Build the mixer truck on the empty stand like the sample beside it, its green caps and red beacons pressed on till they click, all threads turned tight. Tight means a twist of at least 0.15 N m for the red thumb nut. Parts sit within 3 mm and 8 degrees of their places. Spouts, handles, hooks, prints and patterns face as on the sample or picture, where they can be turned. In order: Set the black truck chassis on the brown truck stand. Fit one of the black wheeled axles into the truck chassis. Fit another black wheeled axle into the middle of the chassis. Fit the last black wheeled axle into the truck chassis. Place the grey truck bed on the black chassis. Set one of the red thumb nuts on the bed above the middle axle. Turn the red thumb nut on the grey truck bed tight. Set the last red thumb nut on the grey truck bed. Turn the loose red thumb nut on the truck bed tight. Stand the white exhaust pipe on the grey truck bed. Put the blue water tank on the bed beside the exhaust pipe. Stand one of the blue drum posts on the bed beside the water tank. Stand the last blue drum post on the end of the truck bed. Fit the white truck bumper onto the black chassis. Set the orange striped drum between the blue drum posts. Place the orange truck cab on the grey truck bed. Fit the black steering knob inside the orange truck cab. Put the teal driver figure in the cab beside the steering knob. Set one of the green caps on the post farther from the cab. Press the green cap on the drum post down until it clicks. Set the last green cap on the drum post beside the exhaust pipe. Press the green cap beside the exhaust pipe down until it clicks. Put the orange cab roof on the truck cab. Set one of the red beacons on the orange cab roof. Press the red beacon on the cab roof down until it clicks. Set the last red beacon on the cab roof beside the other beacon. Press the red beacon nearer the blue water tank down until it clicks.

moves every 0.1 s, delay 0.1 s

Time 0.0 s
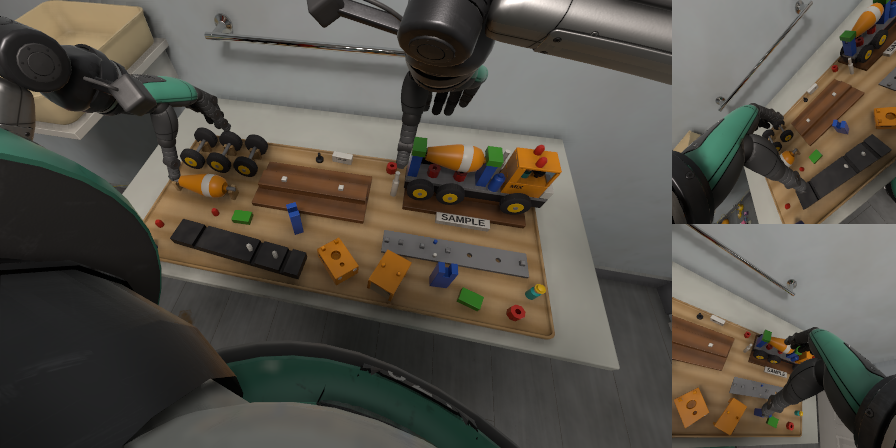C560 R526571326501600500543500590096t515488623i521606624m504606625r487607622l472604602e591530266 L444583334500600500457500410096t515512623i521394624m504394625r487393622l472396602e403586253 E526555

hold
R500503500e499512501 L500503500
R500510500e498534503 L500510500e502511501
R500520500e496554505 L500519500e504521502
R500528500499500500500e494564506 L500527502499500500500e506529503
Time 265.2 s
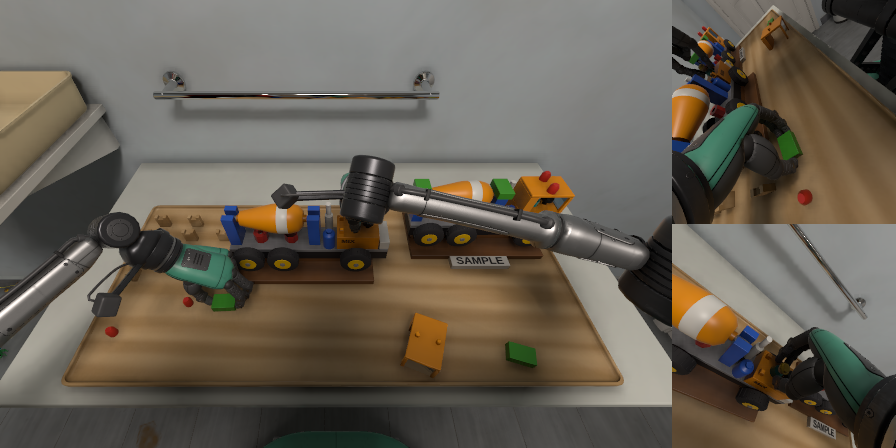C552 R509605337507599508500492600026t515525624i524567626m506567625r490541559l478540554e587564284 L446634311499600500400499494042t515483625i524425626m506425625r490460566l479461559e391581236 E500543

R512475491499495500500r500500502l501498503 Lt502469491i499515496m499514495
R525479483499490501500t500498500i500502500m501503500r500500502l501498503 Lt502472492r500500497
R538492474499484501500t500492500i500507500m501508500r500500502 Lt502471491i498518496m499516495r500500497l501499498
R545506468499480501500t500487500i500513500m500513500r500500502 Li498517496l501499498
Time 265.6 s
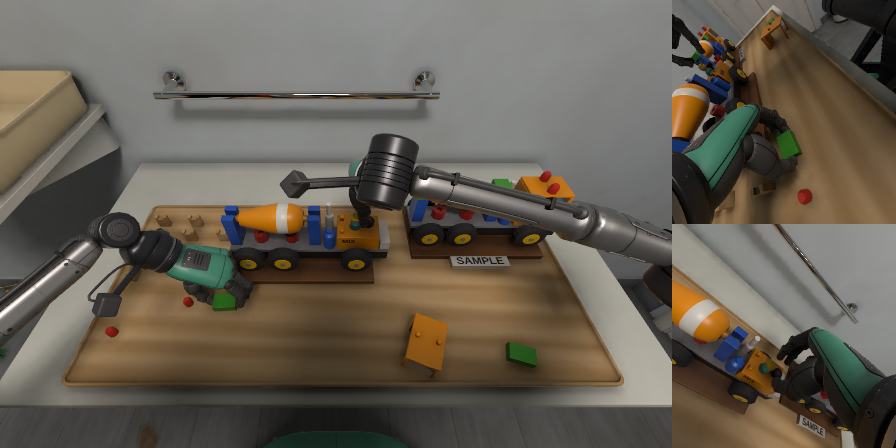C552 R515597332506599508490492599030t515524624i524569626m506569625r490541563l479538557e600560277 L446634311499600500400499494037t515479624i524427625m506427625r490460563l479461556e391581236 E500543

R547515465498477501500t500486500i500514500m500514500r500500502l500501501e560479442 Lr500500497l501499498
R547517466497475501500t500490500r500500502 Lt503470491r500500497l500500498
R547518466497473501500l500501501
R547519465497472501500r500499501 Lr500499497l500500498
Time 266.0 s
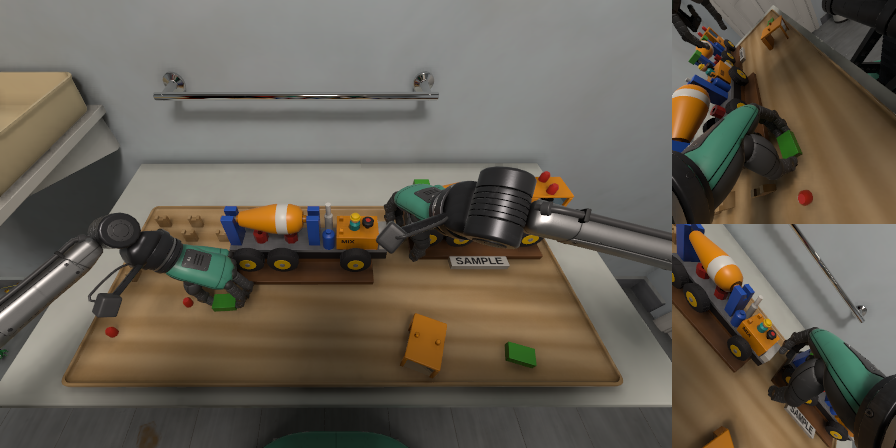C552 R531602321503600508463494593057t515511624i524583626m506583625r490541565l479539559e617554260 L446634311499600500400499494037t515479624i523427625m506427625r491460560l479460554e391582236 E500543

R547519466497472501500r500499501
R548518467497472501500
R547518468497474500500 Lr499499499l500499499
R545517470498476500500
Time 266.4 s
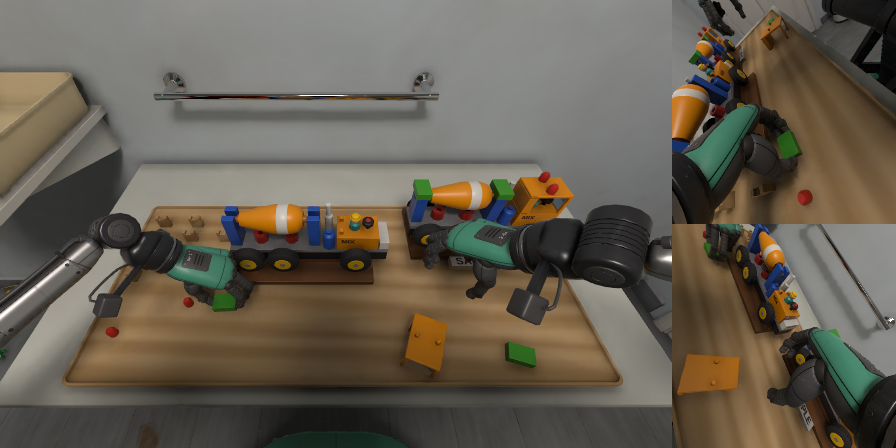C552 R552610305500600503427498568061t515509624i524584626m506585625r490540566l478539559e629536231 L446634311499600500400499494037t515479624i523427625m506427625r491459557l479460552e391582236 E500543

R544519469498476500500
R546520469497477499500 Lr500498499l500499499
R543522470497479499500
R536523473498483499500
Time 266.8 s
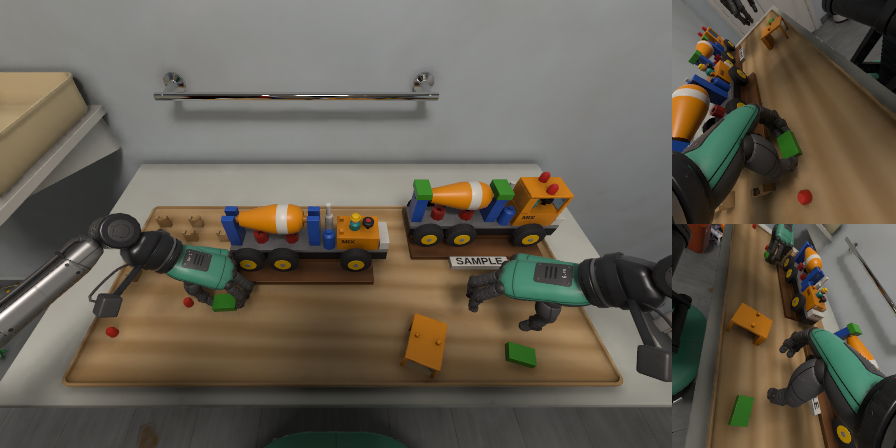C552 R567616294500600501411499545061t515509624i524584626m506585625r490540566l478539559e629530222 L446634311499600500400499494037t515479624i523427625m506427625r490458556l478458551e391582236 E500543

R524524481499488499500
R513521490499493499500
R504514496
R501506499
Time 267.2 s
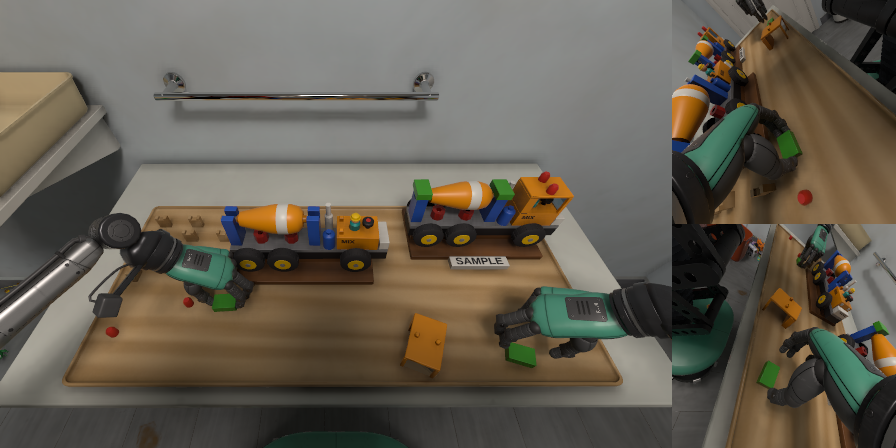C552 R577625286500600499404500528061t515509624i524584626m506585625r490540566l478539559e629529221 L446634311499600500400499494037t515479624i523427625m506427625r490457556l478458551e391582236 E500543

R500501500500499500500
hold
R500499500500500500500
L500496500
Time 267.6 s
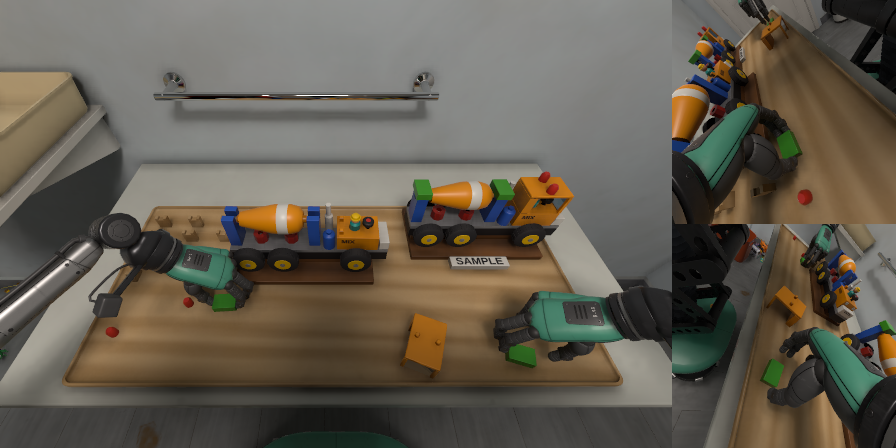C552 R578627286500600499404500527061t515509624i524584626m506585625r490540566l478539559e629530221 L446634311499600500400499494037t515479624i523427625m506427625r490457556l478458551e391582236 E500543

L500486500
R500500500 L500473500500499500500
L499458500500496500500
L499449500500490500500
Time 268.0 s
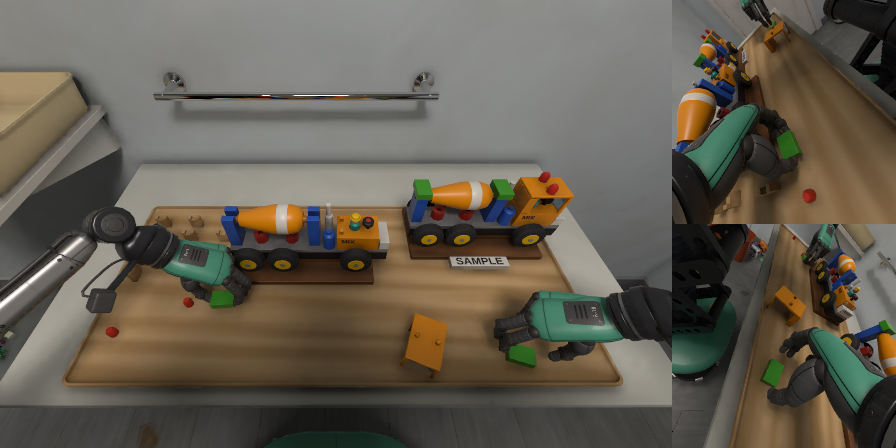C552 R578627286500600499404500527061t515509624i524584626m506585625r490540566l478539559e629530221 L446629311499600500400499494037t515479624i523427625m506427625r490457556l478458551e390580236 E500543

L499449501500479500500
L500454502499470499500
L501460504499465499500
L501464508500464499500
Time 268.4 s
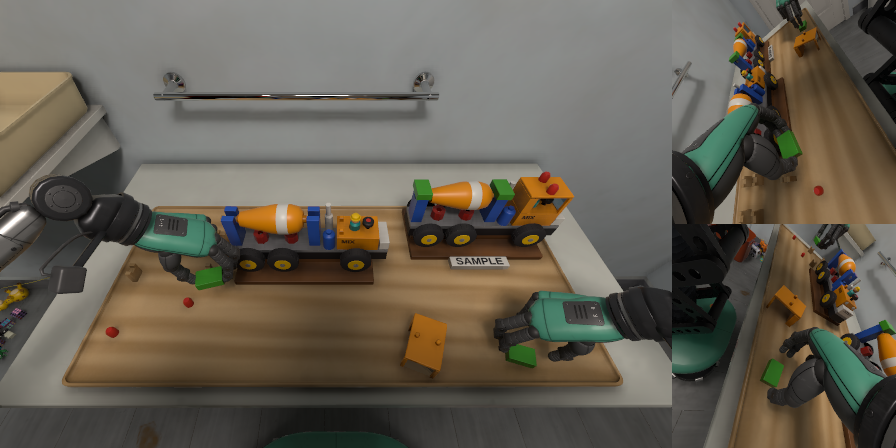C552 R578627286500600499404500527061t515509624i524584626m506585625r490540566l478539559e629530221 L446609311499600500405499468037t515479624i523427625m506427625r490457556l478458551e384573234 E500543

L502469513500464500500
L502473519500464500500
L504479525500465500500e509510521
L505485530500465499500e516517529
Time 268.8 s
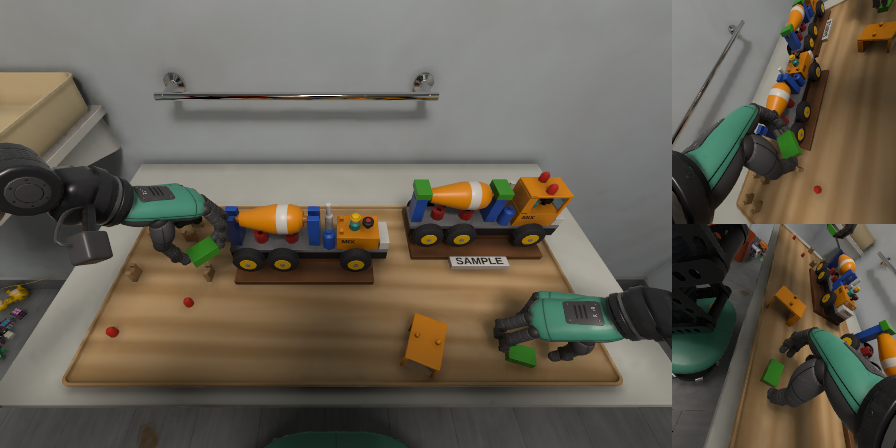C552 R578627286500600499404500527061t515509624i524584626m506585625r490540566l478539559e629530221 L447595317499600500436499423037t515479624i523427625m506427625r490457556l478458551e383571236 E500543

L506492534500464499500e522520534
L506497536500465500500e526519536
L506502536500469500500
L505508531500474500500
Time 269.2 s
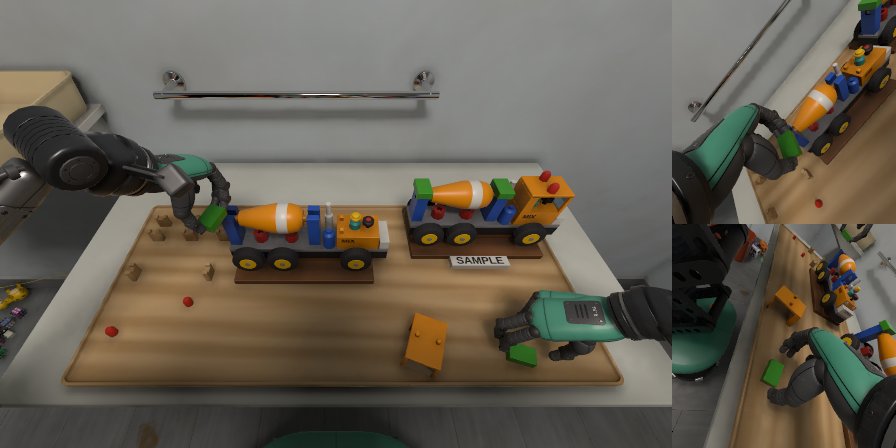C552 R578626286500600499404500527061t515509624i524584626m506585625r490540566l478539559e629530221 L448592329500600500474500403037t515479624i523427625m506427625r490457556l478458551e390576247 E500543

L504513520500483501500
L502514509500491501500
L500509502
L500504500501499500500
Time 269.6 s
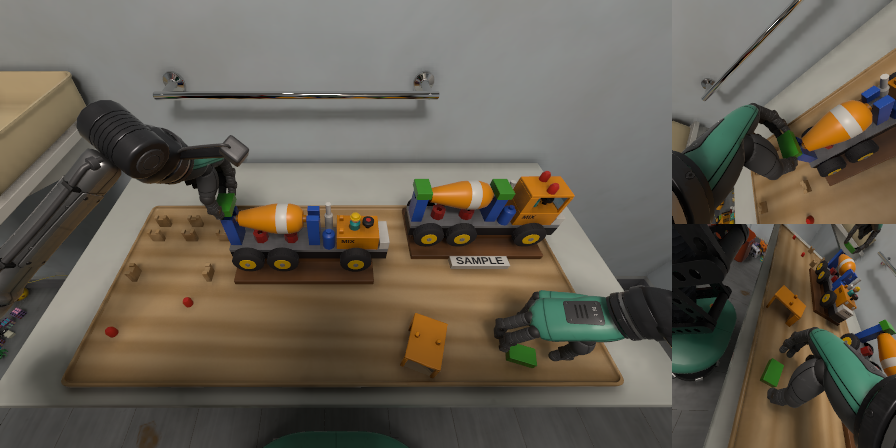C552 R578626286500600499404500527061t515509624i524584626m506585625r490540566l478539559e629530221 L450596338500600500501500400037t515479624i523427625m506427625r490457556l478458551e398581254 E500543

hold
Lt502470490m500514496
hold
L499502500499501499500
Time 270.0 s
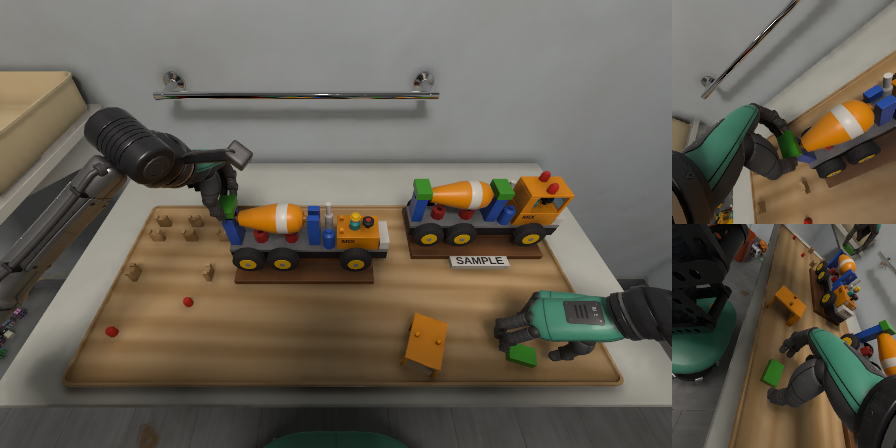C552 R578626286500600499404500527061t515509624i524584626m506585625r490540566l478539559e629530221 L450597338500600500501500400037t515479624i523427625m506427625r490457556l478458551e398581254 E500543

L499504500499502499500
L499505500498503499500
L500505500
L500506500
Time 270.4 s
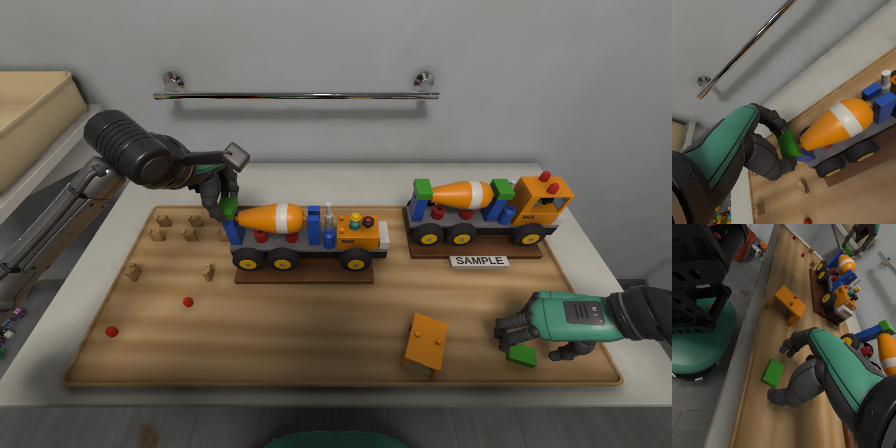C552 R578626286500600499404500527061t515509624i524584626m506585625r490540566l478539559e629530221 L450599338501600498498498400037t514479624i523427625m506427625r490457556l478458551e398581254 E500543

L500506499
L500505499
L500504500
L500506500
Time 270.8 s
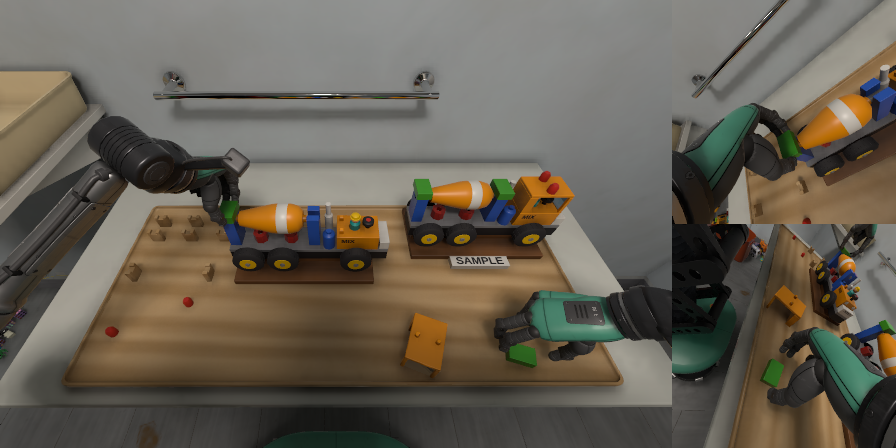C552 R578626286500600499404500527061t515509624i524584626m506585625r490540566l478539559e629530221 L450600338501600499498499400037t514479624i523427625m506427625r490457556l478458551e398582253 E500543

L500506500
hold
hold
L500503500t502482496i499510498m500509498
L500502500t500497500i500502500m500502500
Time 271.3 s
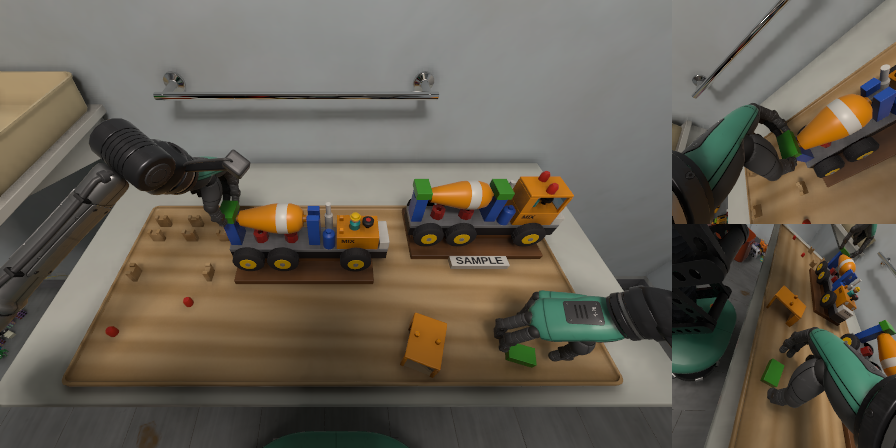C552 R578627286500600499404500527061t515509624i524584626m506585625r490540566l478539559e629530221 L450601339501600499498499400037t514479624i523427625m506427625r490457556l478458551e398582253 E500543

L500502500t500501500i500499500m500499500
Lt500501500i500498500m500498500
L500501499t500501500i500497500m500498500
Lt500502500i500497500m500498500
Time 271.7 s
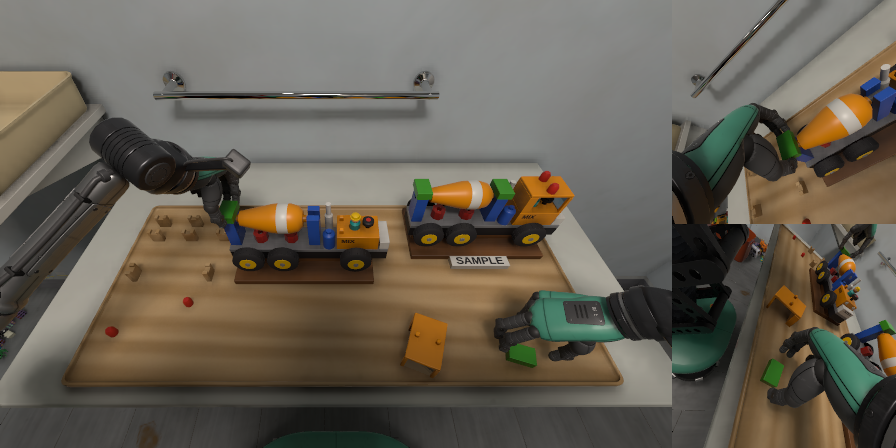C552 R578626286500600499404500527061t515509624i524584626m506585625r490540566l478539559e629530221 L450601338501600498498498400042t514482624i523425625m506425625r490457556l478458551e398582253 E500543

Lt501506500i500495500m500495500r500502502l500501502
Lt501505500m500495500r500501504l500501503
L499495500t501503500i500498500m500497500r500503505l501502506
L499490500r500501506l500501503
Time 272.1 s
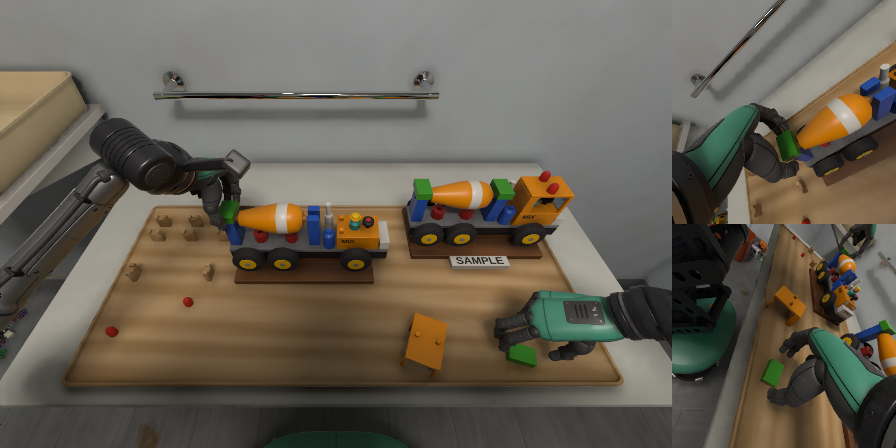C552 R578626286500600499404500527061t515509624i524584626m506585625r490540566l478539559e629530221 L450601338501600498498498400051t515486624i524420625m506420625r490458558l478459553e398582253 E500543

L500488502501500501500
L501489504501499501500r500500504l500500502
L501493503501499501500
L500497502r500500502
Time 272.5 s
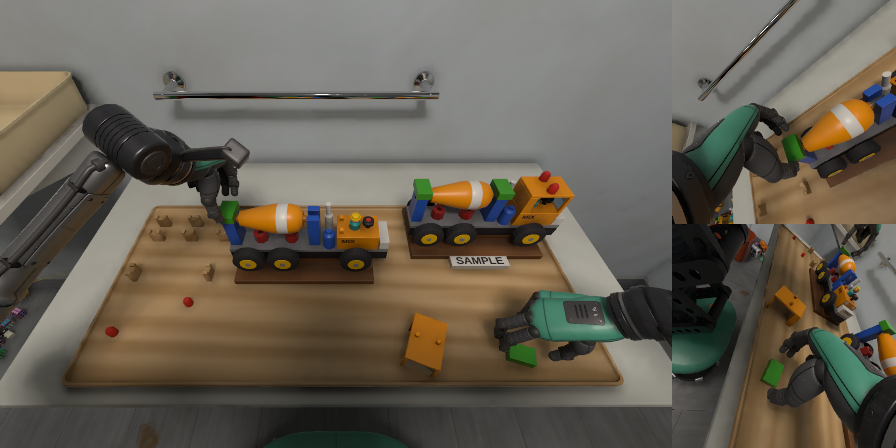C552 R578626286500600499404500527061t515509624i524584626m506585625r490540566l478539559e629530221 L450596339500600499499499400052t515487624i524420625m506420625r490460564l478460556e398581255 E500543

Ll500500502
Lt500497500i500503500m500503500r500500501l501501502
Lt500491500i500508500m500508500
Lt500488500i500512500m500512500
Lt500489500i500512500m500512500
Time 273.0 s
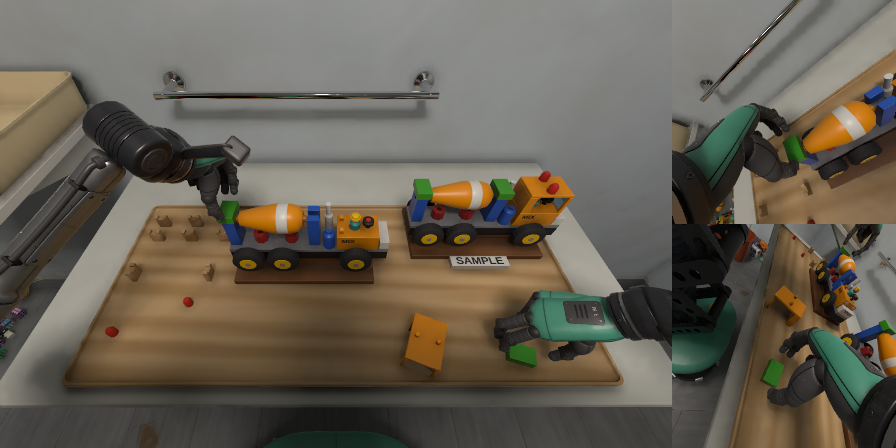C552 R578626286500600499404500527061t515509624i524584626m506585625r490540566l478539559e629530221 L450596339500600500499500400042t515482624i524425625m506425625r490460566l479461559e398581255 E500543

Lt500490500i500512500m500512500
Lt500491500i500507500m500510500
Lt500492500i500505500m500505500
Lt500497500i500503500m500503500
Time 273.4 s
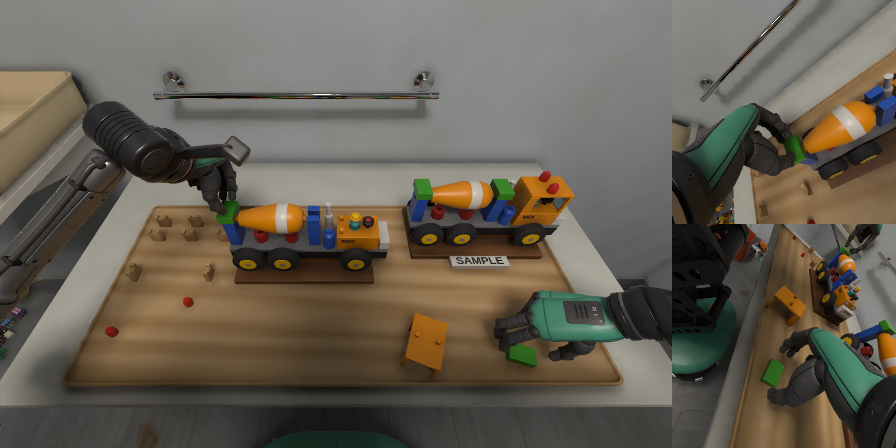C552 R578626286500600499404500527061t515509624i524584626m506585625r490540566l478539559e629530221 L450596339500600500499500400018t515471624i524438625m506438625r490460566l479461559e398581255 E500543

Lt500497500
Lt501495499i500503499m500504499r500500499
Lt500499500i500501500m500501500r499500500
L500503499t500494498i499504499m500504499r500500499
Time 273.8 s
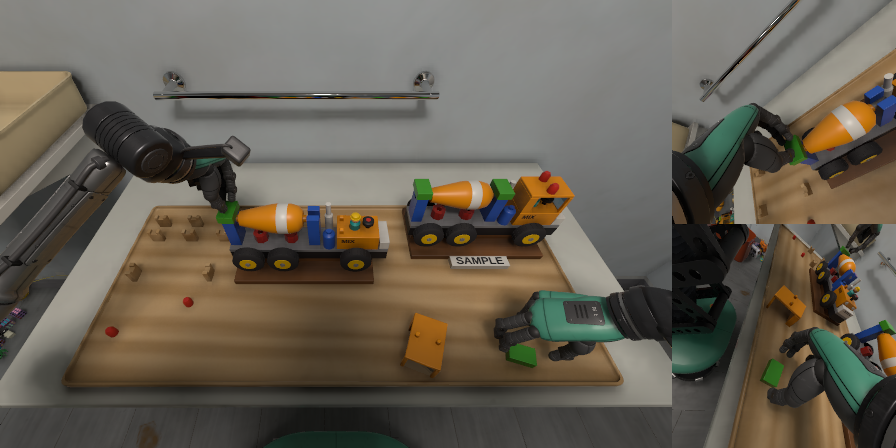C552 R578626286500600499404500527061t515509624i524584626m506585625r490540566l478539559e629530221 L450596339500600500499500400010t515466624i524441625m506441625r490460566l479461559e398581255 E500543

L500506499t500501500i500499500m500499500r500500501
L500508499i500499500
L500509499t500503502i501498501
L500511500t499504502i501498501m500498501
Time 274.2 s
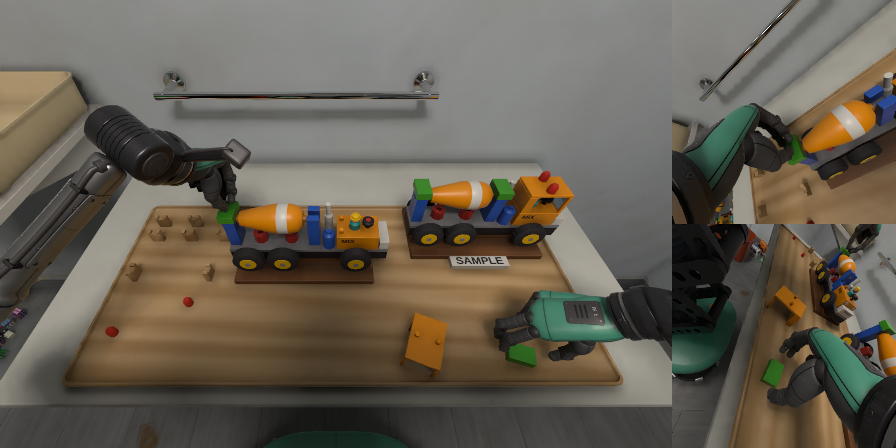C552 R578626286500600499404500527061t515509624i524584626m506585625r490540566l478539559e629530221 L450597340500600500499500400005t515462623i523443624m506443624r490460566l479461559e398581255 E500543

L500512500t500499500i500499500m500501500r500500499
L499513500t501491497i499504499m500505498r500500497l500500498
hold
Lt500497499i500503499m500502499r500500497l501500497
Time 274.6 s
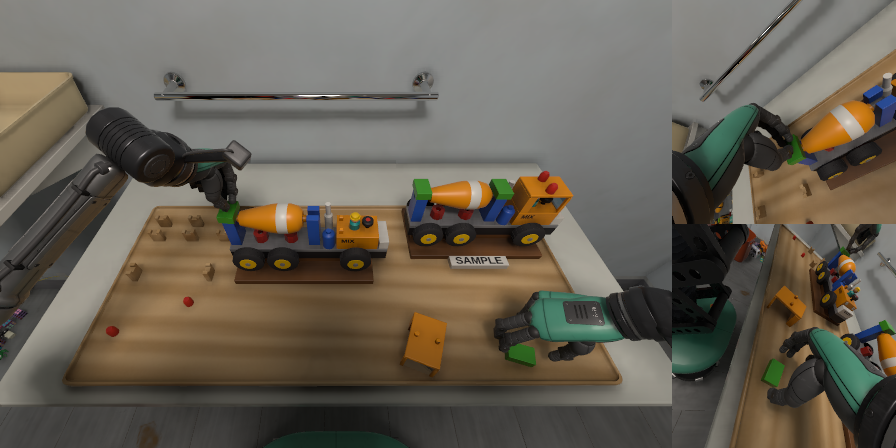C552 R578627286500600499404500527061t515509624i524584626m506585625r490540566l478539559e629530222 L450597340500600501499501400000t516457622i523444624m506445623r490460565l479461558e398581255 E500543

Lt499502501i500500501m500499501r500500497
Lt500504502i500498501m500498501r500500497l501499498
L500512498t500506502i500497501m500497501r500500497l500500498
L500515498t500506502r500499498l500499498
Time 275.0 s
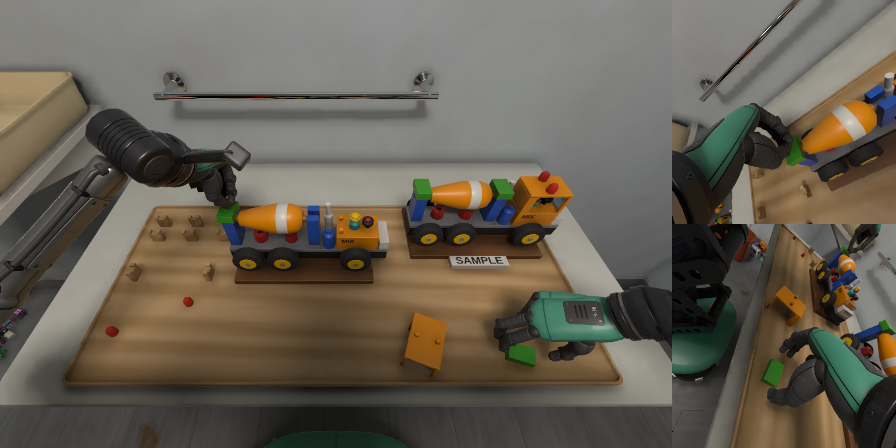C552 R578627286500600499404500527061t515509624i524584626m506585625r490540566l478539559e629530222 L449597340500600501499501400000t516455621i523446624m506445624r490460561l479460556e398581255 E500543

L500517498t500507502i501497501m500498501r500499499l500499500
L499519498r500499501l500500501
L499519498t500503502i501499501m500500501
Lt500500501i500500501m500501500r499499499l500500499
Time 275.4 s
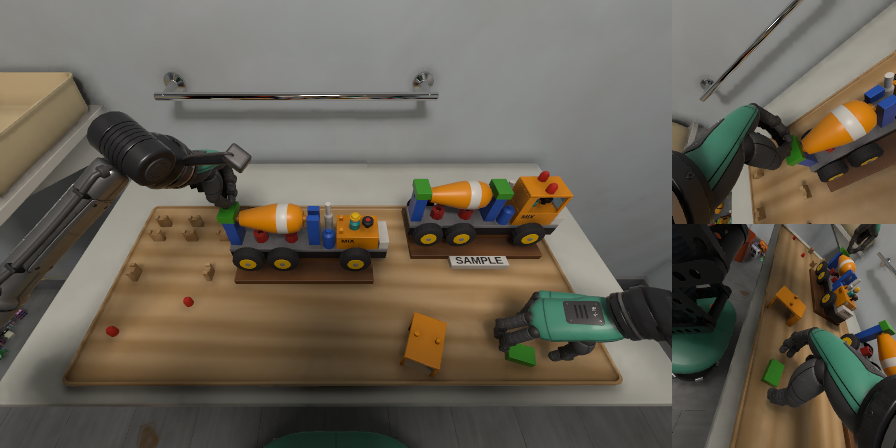C551 R578627286500600499404500527061t515509624i524584626m506585625r490540566l478539559e629530222 L449598340500600503499503400000t516456621i523446623m506445623r490459561l479460555e398582254 E500543

Lt500497500i500501500m500502500r500500497l500499498
Lt500499500m500501500
Lt500502501i500499501m500500501r500499497l500499498
R500501502 L500518498t500505502i500498501m500499501
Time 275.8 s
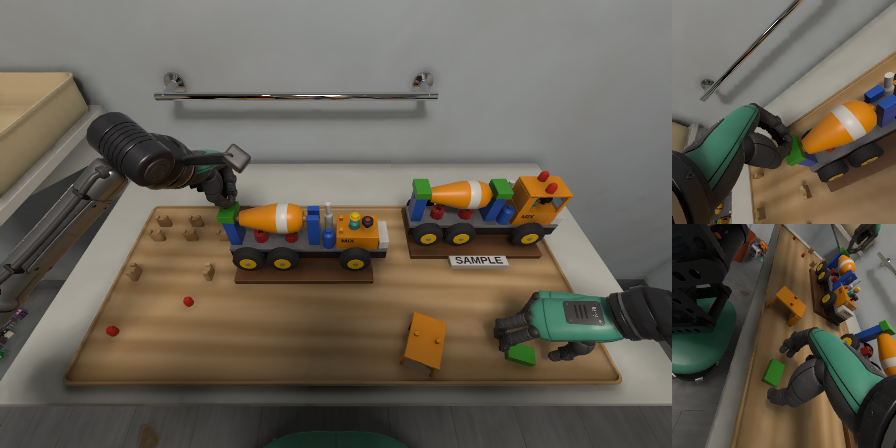C551 R578627286500600499404500527061t515509624i524584626m506585625r490540566l478539559e629530222 L449598340500600503499503400000t516455621i523445623m506445623r490459558l478459553e398582254 E500543

R500507504 L500510498t500506502m500498501r499499500
R499514504t500503500i500498500m500497500 L499502498i501497501r500500502l501501501
R499516503t500509500i500492500m500492500 L499493498497502500500t500507502r500501503l501501503
R499513501t500512500i500489500m500488500 L496485497499504500500i501497501m500498501l500500502
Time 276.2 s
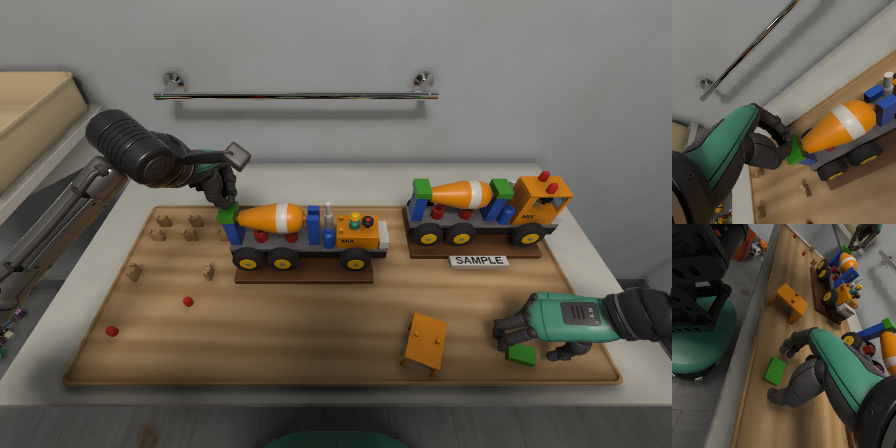C552 R578630286500600499404500527058t515510624i524583626m506583625r490540566l478539559e629532223 L450597339500600500499500400000t516458622i523445624m506444624r490458558l479459553e398581254 E500543

R500507500t500512500i500488500m500488500 L486482492500514500500t499510502i501492502m500492502r500500502l500500502
Rt501500500i500499500m500499500 L476486485500525501500t499520502i501482502m500481502r500502503l500500502
R500500499t501508499i499496499m500497499r500500499 L470492482499532500500t499526501i500476501m500476501r500502504
Rt502520496i499491498m500492497r500500497l501500498 L471495483500534500500t500521500i499481499m500481499l500500502
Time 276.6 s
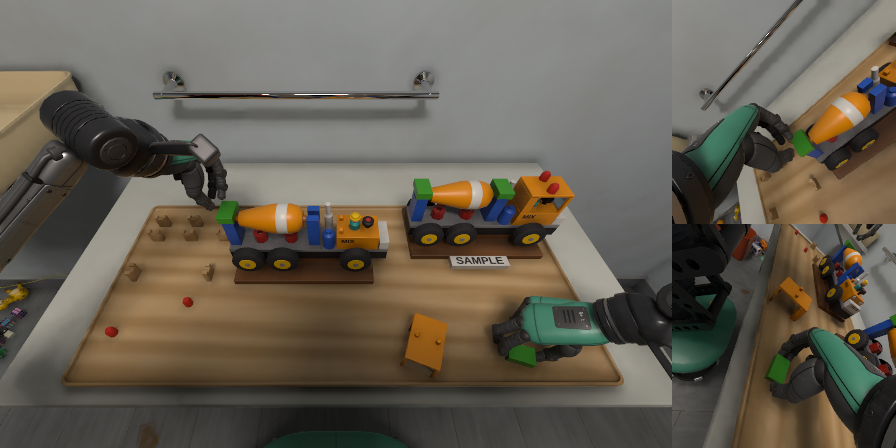C552 R578633287500600499404500527042t515518625i524575626m506575625r490540566l478539559e629533224 L443591335499600500475500403027t515473625i524431626m506431626r490460562l478460556e389575248 E500543

Rt502531491i498485496m499486495 L472497484500534500500r500500502
Rt502528491r500500497l501501497 L473498484500533500500r500500502l500500502
Rt502530491i499482496m499484495r500500497 L474499485500531500500r500499501
Rt502529491r500500497l500500498 L475499486500527500500r500499501
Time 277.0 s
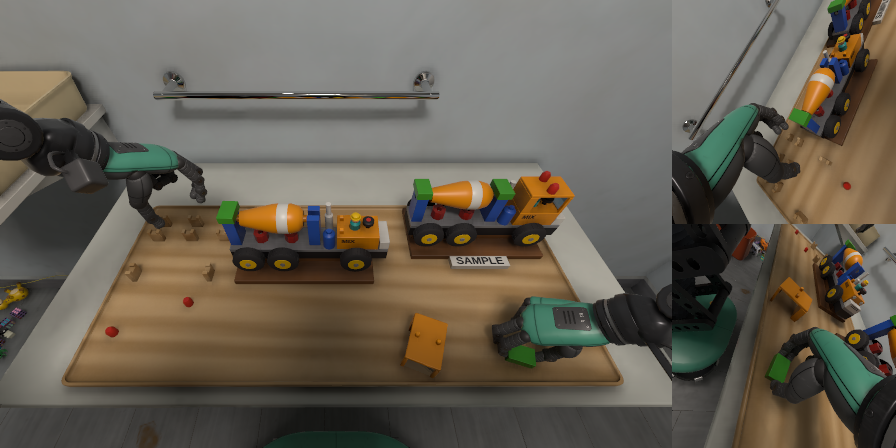C552 R578633286500600499404500527037t515522624i523574625m506574625r490540563l479540556e629533224 L432590328499600500435500424058t515490625i523417625m506417625r490461565l478460558e381567239 E500543

Rr500500497l500500498 L479500487499521500500r500499501l501501501
Ri498484496r500500497l500500498 L484500490499515500500
L491500494
Rt503530490r500501498l500501498
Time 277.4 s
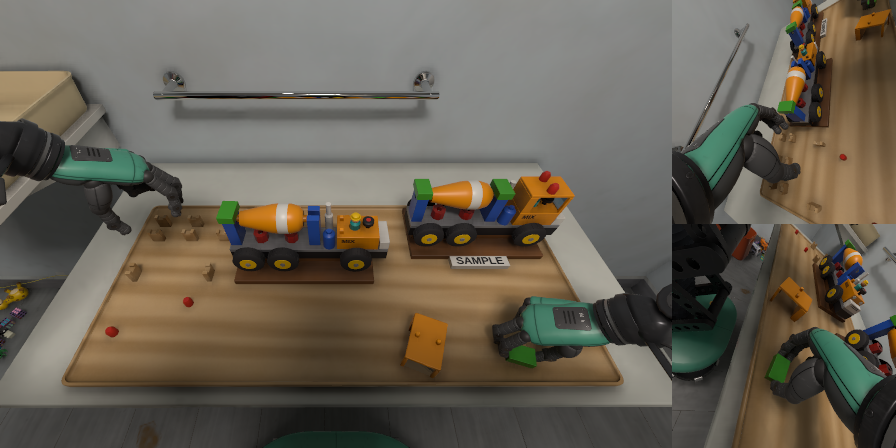C552 R578633286500600499404500527037t515521624i524573625m506573625r490540559l479540554e629533224 L425590324499600500417500445059t515490624i523417625m506417625r490460566l479460559e380565236 E500543

L499500499500500500500
L500500500
Rr499501499l500501498
R499494500500501500500
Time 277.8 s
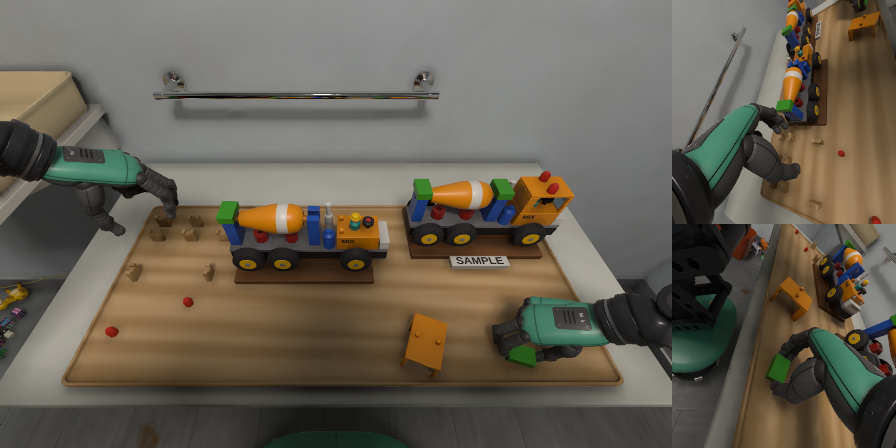C552 R578633286500600499404500527037t515521624i524573625m506573625r490541558l478541552e629533224 L424590324499600501417500445059t515490624i523417625m506417625r490460566l479460559e380565236 E500543

R498484501500502500500
R490475507500505500500t502530491r500501499
R475470516500509501500
R461470523500514501500
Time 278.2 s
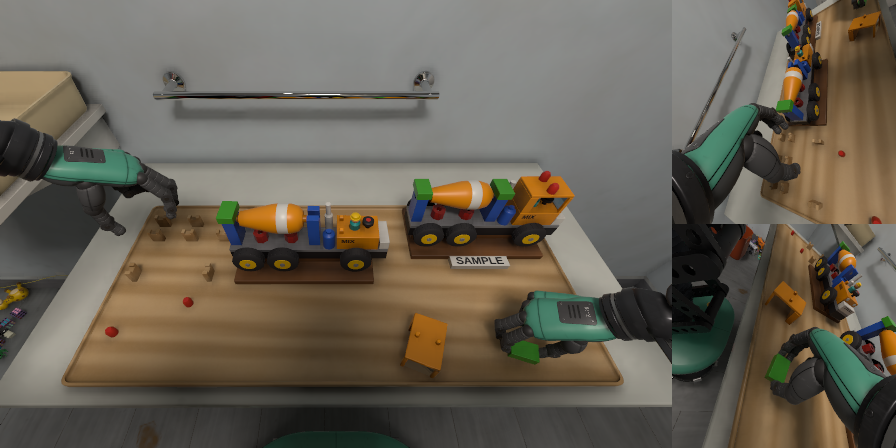C552 R576627287500600499405500530037t515521624i524573625m506573625r490542557l478542551e629531222 L424590324499600501417500445059t515490624i523417625m506417625r490460566l479460559e380565236 E500543

R453473528500517501500
R450476529500519501500
R449478529500521501500
R450479528500523501500
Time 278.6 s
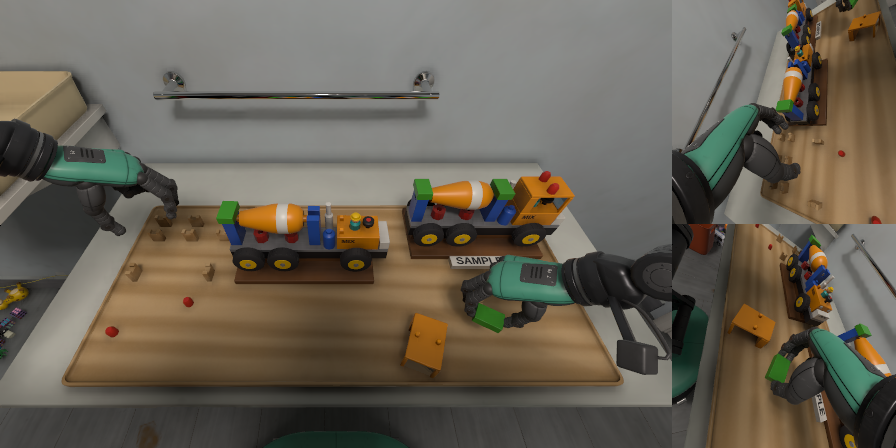C552 R557615299500600499415500553037t514521624i524573625m506573625r490542556l478542551e629537231 L424590324499600500417500445059t515490624i523417625m506417625r490460566l479460559e380565236 E500543

R450479529501524500500e491526542
R450479529501524500500e485527550
R450478530501524500500
R450479529500525501500
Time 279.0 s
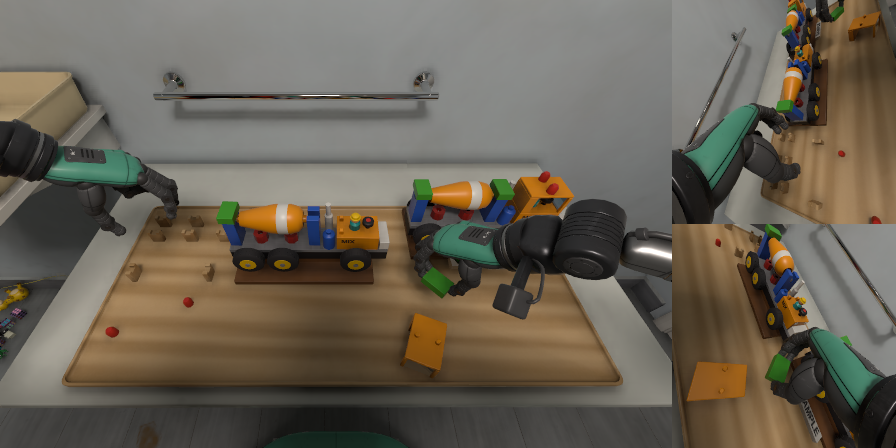C552 R537607310500600500437500577037t514521624i524573625m506573625r490542556l478542551e623548251 L424590324499600501417499445059t515490624i523417625m506417625r490460566l479460559e380565236 E500543

R450478530500525500500
R450479529500524500500
R450479528500523500500
R450480528500522500500e440508552
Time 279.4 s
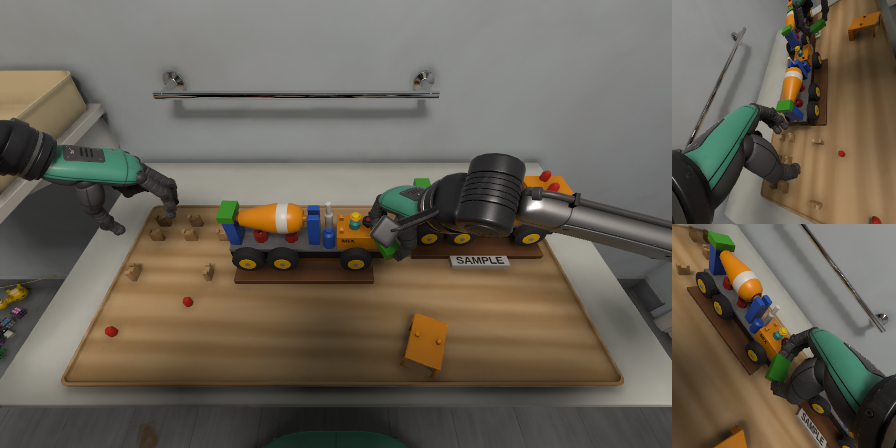C552 R518598322499600500466500594037t514521624i524573625m506573625r490542556l478542551e604558274 L424589324499600501417499445059t515490624i523417625m506417625r490460566l479460559e380565236 E500543

R450481528500520499500
R452485527501517499500
R456492524501514499500
R468502518500510500500
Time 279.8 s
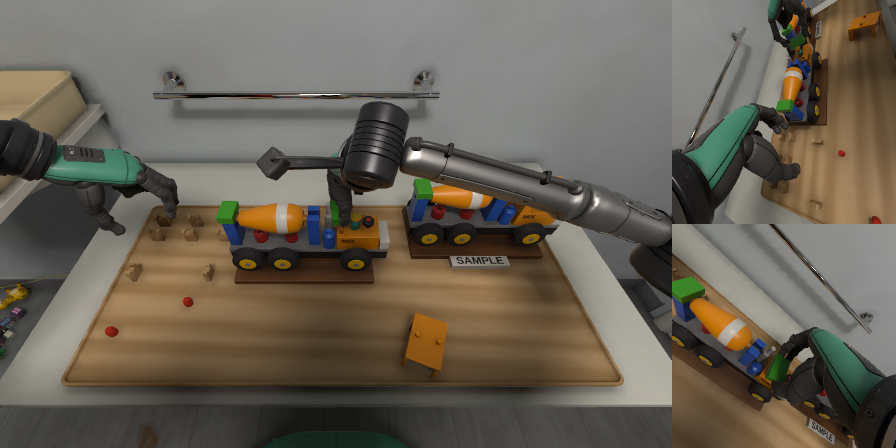C552 R498591333500600501492499600037t514521624i524573625m506573625r490542556l478542551e580558289 L424589324499600500417499445059t515490624i523417625m506417625r490460566l479460559e380565236 E500543

R483511510500506500500
R495514504
hold
R500503499
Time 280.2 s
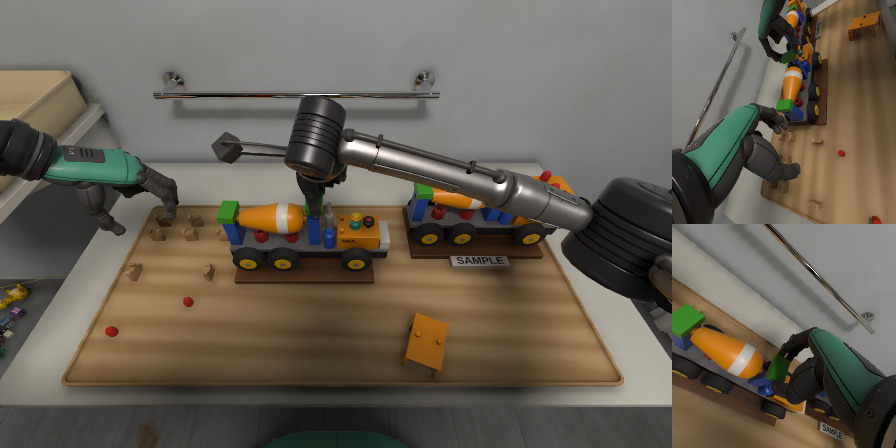C552 R492594337500600500500500600037t514521624i524573625m506573625r490542556l478542551e573560291 L424590324499600500417500445059t515490624i523417625m506417625r490460566l479460559e380565236 E500543

R500501499
hold
hold
hold
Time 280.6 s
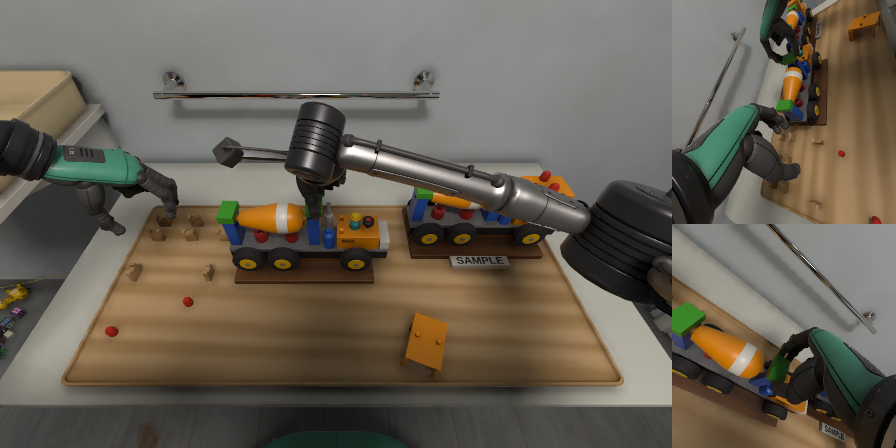C552 R491595337500600501500499600037t514521624i524573625m506573625r490542556l478542551e573560291 L424589324499600500417500445059t515490624i523417625m506417625r490460566l479460559e380565236 E500543

R500501500
R499503499500501501500
R499505499
R499506499500501501500
R500506500500500501500
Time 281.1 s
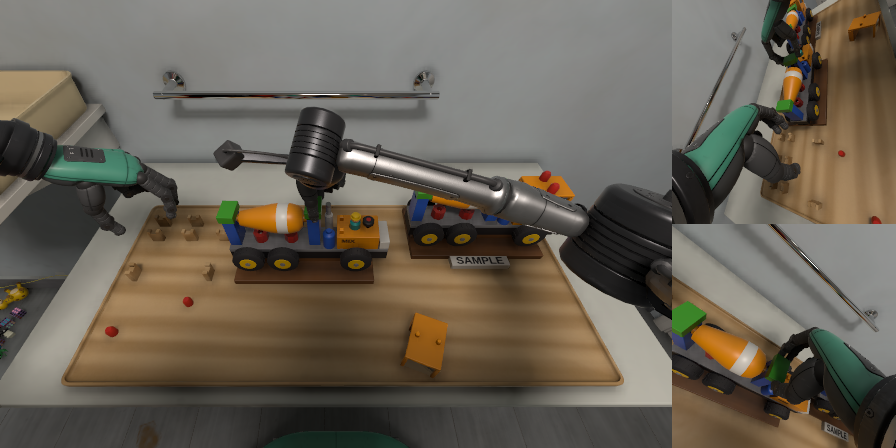C552 R491597337499600501501499600037t514521624i524573625m506573625r490542556l478542551e573561290 L424589324499600500417500445059t515490624i523417625m506417625r490460566l479460559e380565236 E500543

R500505500
R500505500
R500505500
R500506499e501499500
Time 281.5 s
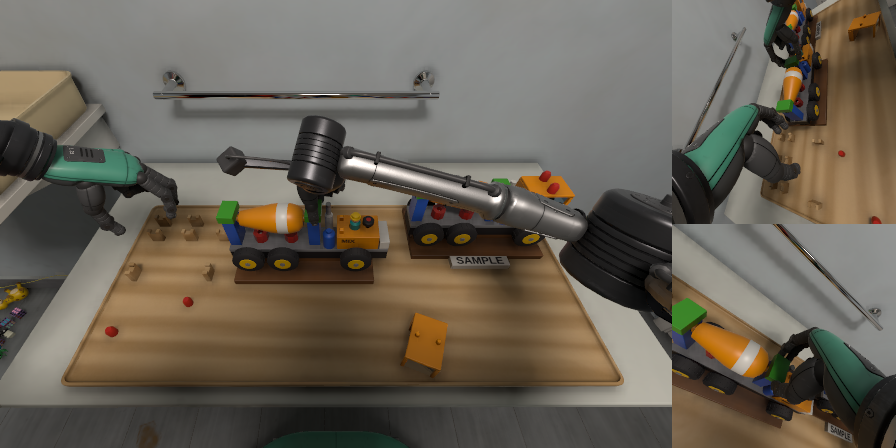C552 R491599337498600501500499600037t514521624i524573625m506573625r490542556l478542551e574562290 L424589324499600500417500445059t515490624i523417625m506417625r490460566l479460559e380565236 E500543

R500506499
hold
R501506500
hold
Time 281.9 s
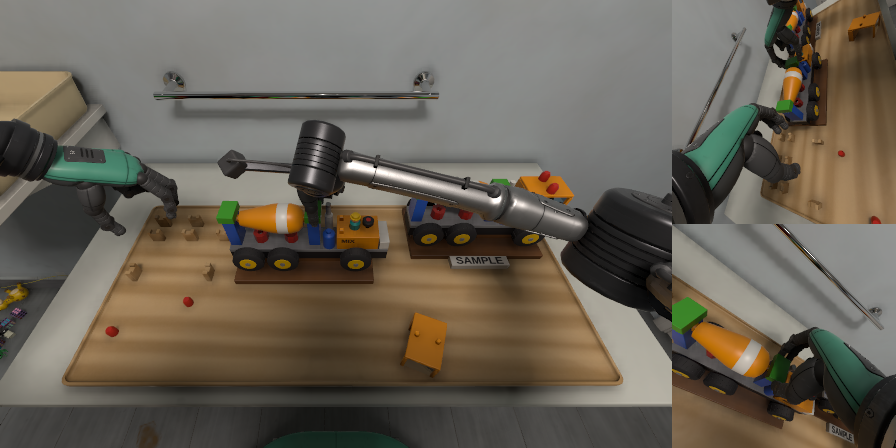C552 R491600338498600501501499600037t514521624i524573625m506573625r490542556l478542551e574562290 L424590324499600501417500445059t515490624i523417625m506417625r490460566l479460559e380565236 E500543

hold
R501503500t503526493i499486497m500487497r500501500
R501501500t501511498i499494499m500495499
R501501500t500499500i500501500m499500500r500499500
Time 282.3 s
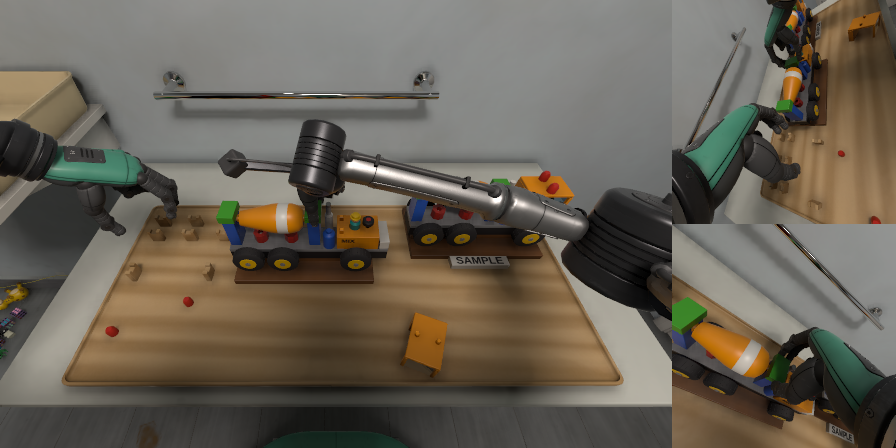C552 R491599338498600501500499600037t514521624i524573625m506573625r490543556l478542551e574562290 L424590324499600501417500445059t515490624i523417625m506417625r490460566l479460559e380565236 E500543

Rt500499500m500501500r500499500
R500501499t500499500i500502500m500502500
Rt500499500i500502500m500502500
Rt500496500i500504500m500504500
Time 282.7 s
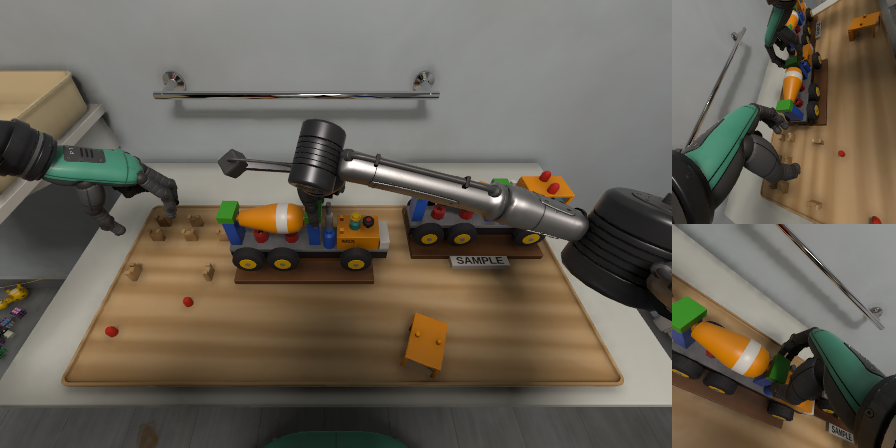C552 R491600337498600500501500600042t514518624i524575625m506576625r490542556l478542551e574562290 L424590324499600500417500445059t515490624i523417625m506417625r490460566l479460559e380565236 E500543

R500499500t500494500i500506500m500506500r500498503l500499501
R500495500t501496500i500504500m500504500r500499506l500498505
R500490500i500501500m500501500r500499505l500498504
R499488502500500499500l501499506
